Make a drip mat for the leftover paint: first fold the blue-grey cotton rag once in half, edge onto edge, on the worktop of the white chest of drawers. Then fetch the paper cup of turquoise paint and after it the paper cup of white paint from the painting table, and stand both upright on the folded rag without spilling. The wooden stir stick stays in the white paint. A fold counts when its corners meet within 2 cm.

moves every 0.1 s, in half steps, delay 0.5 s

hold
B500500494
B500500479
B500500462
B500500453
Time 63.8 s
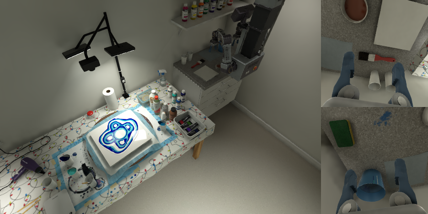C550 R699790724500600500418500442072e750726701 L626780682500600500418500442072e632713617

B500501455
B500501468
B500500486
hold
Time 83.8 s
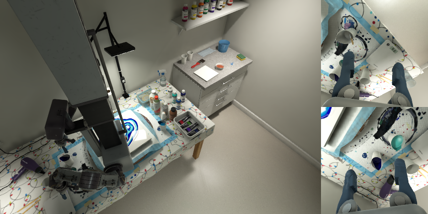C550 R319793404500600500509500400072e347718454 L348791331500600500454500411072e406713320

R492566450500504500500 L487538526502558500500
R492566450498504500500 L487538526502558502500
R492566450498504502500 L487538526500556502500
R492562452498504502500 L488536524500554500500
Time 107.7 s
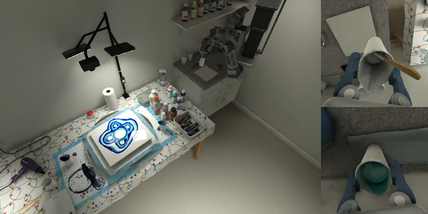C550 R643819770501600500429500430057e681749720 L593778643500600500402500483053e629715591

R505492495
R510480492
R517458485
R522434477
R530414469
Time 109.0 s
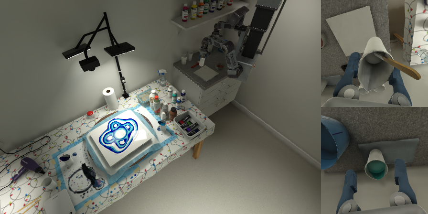C550 R649798760499600501429500429072e690732714 L593778643500600500402500483053e629715591

R461480384498488500500
R461480382498488500500
R461482382498488500500
R461482384498488500500
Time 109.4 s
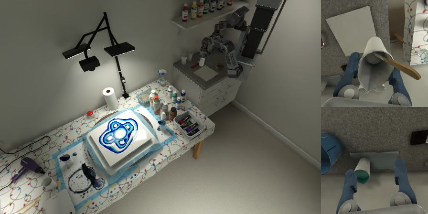C550 R645792740500600501434500425072e695723706 L592778643500600500402500483053e629715591

R464482390498490500500
R475488423
R488494461498496500500
hold
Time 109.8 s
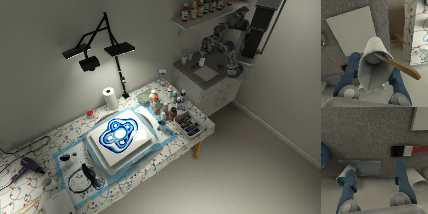C550 R638788719500600501440501420072e695719700 L593778643500600500402500483053e629715591

hold
hold
hold
hold
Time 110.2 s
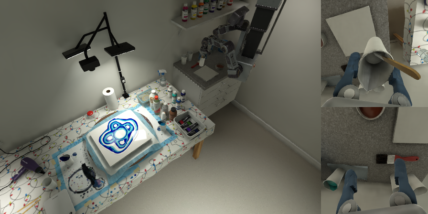C550 R632785702500600500444501417072e693717694 L592778643500600500402500483053e629715591

B500500495
B500500486
B500501475
B500501465
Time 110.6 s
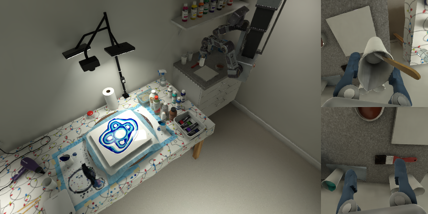C550 R632785702500600500445500417072e693717694 L593778643500600500402500483053e629715591

B501500455
B501500447
B500500440
B500501434
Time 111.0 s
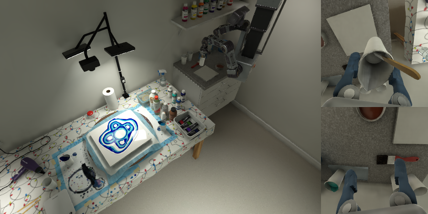C550 R635785704500600500442500418072e694717694 L593778646500600500401500485053e628715592

B500501429
B500501425
B500501423
B500500421
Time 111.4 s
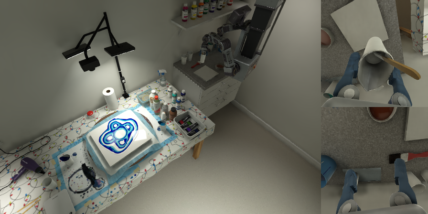C550 R647785711500600500431500428072e704717693 L598778660500600500400500500053e625715601

B500500421
B500501423
B500501427
B500500431
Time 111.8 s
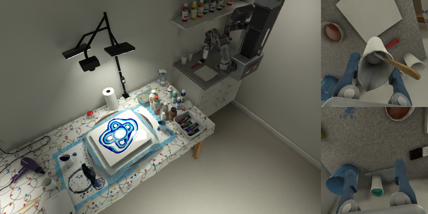C550 R668785719500600500417500445072e719717689 L609778680500600500402500522053e623715616

B500500436
B500500442
B500500450
B500500459
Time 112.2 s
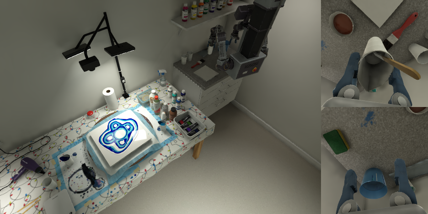C550 R693785722500600500406500466072e735717680 L626778698500600500411500545053e624715633

B500501469
B500501479
B500500489
hold
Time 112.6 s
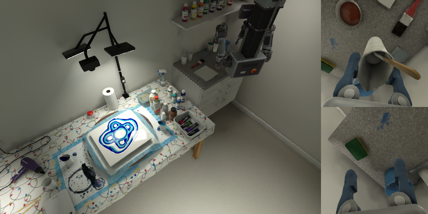C550 R712785720500600500401500485072e746717671 L642778709500600500421500561053e628715646

hold
hold
hold
hold
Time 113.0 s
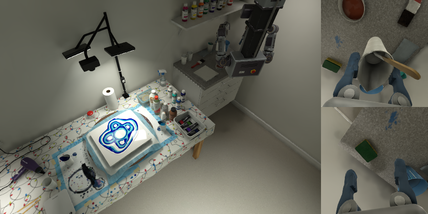C550 R721785718500600500400500493072e751717665 L650778713500600500426500567053e631715652

L495504507500496500500
L489510516500492500500
L478520533500486500500
L468530547500480500500
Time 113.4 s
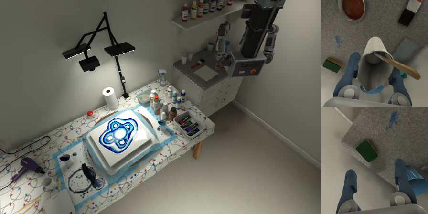C550 R721785718500600500400500493072e751717665 L650778713500600500426500568053e631715653

L457538562500472500500
L451546571502468500500
L449550574502466500500
L446550576502464500500
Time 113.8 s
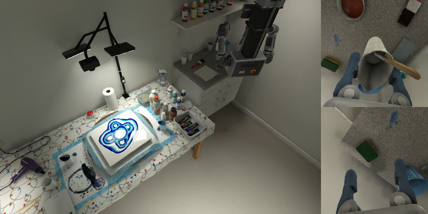C550 R721785718500600500400500493072e751717665 L649779715500600500424500565053e631715654

L446550576502464500500
L446550576502464500500
L449548572502466502500
L452546569502466502500
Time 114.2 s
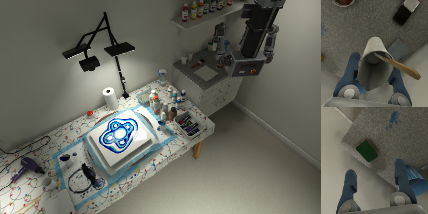C550 R721785718500600500400500493072e751717665 L641787726500600499414501551053e631721663

L459544560502470500500
L465544551502472500500
L471546542502480500500
L478552535500486500500
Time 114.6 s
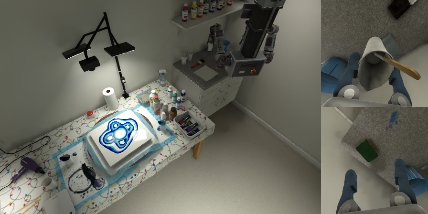C550 R721785718500600500400500493072e751717665 L632796740501600500405501531053e632732675

L484556524
L489558516
L494552509
L497542504
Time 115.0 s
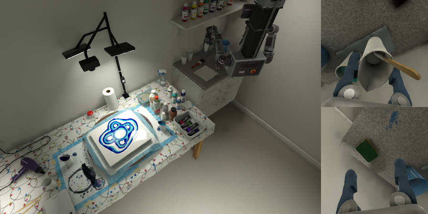C550 R721785718500600500400500493072e751717665 L624804750500600500401500513053e633747684

L500526502
L500516500
hold
L500502500500500500519
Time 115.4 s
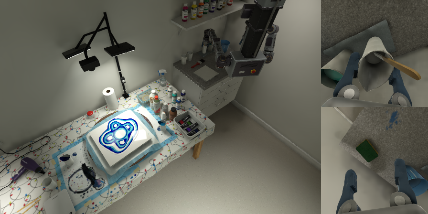C550 R721785718500600500400500493072e751717665 L622814754500600500400500508053e632760688

hold
hold
hold
hold
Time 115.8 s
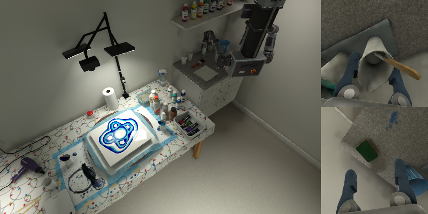C550 R721785718500600500400500493072e751717665 L622819755500600500400500508053e632763689

hold
hold
L500492498
L498480498
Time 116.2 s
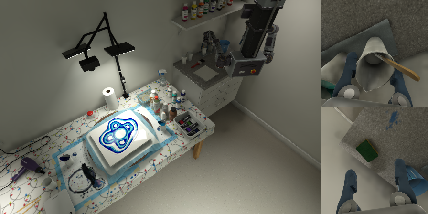C550 R721785718500600500400500493072e751717665 L621819755500600500400500508067e632763689

L499454494
L498430489e506462491
L498406486
L499398480
